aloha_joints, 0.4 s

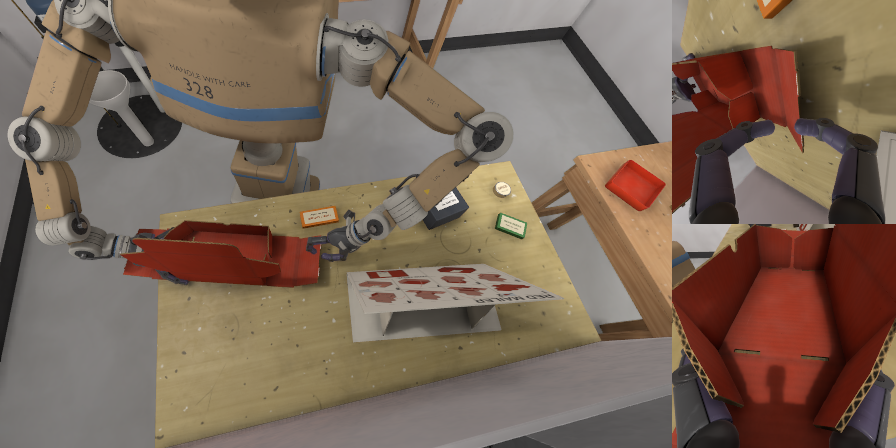R joints 57 26 -93 45 -47 53 101, 382 -123 14, -17 87 -47, 98 19 -1, 126, tips 0 -87 138, 0 79 141. L joints 74 68 -109 114 -27 3 39, 334 243 69, 19 -60 -78, 3 79 -61, 20, tips 0 19 130, 0 -18 130. Torso joints 546. Base. Camera 595 296 889, -40 -2 -91, -16 99 5
[1.288, 1.195, -1.903, 1.993, -0.468, 0.047, 0.676, 0.16, 0.000, 0.019, 0.130, 0.000, -0.018, 0.130, 0.999, 0.445, -1.615, 0.781, -0.828, 0.921, 1.755, 1.00, 0.000, -0.087, 0.138, 0.000, 0.079, 0.141, 0.546, 0.000, 0.000, 0.000]

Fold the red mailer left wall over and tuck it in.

[1.215, 1.104, -1.918, 1.917, -0.395, 0.020, 0.668, 0.17, 0.000, 0.020, 0.130, 0.000, -0.019, 0.131, 0.994, 0.449, -1.609, 0.788, -0.824, 0.911, 1.749, 1.00, 0.000, -0.055, 0.148, 0.000, 0.033, 0.149, 0.546, 0.000, 0.000, 0.000]
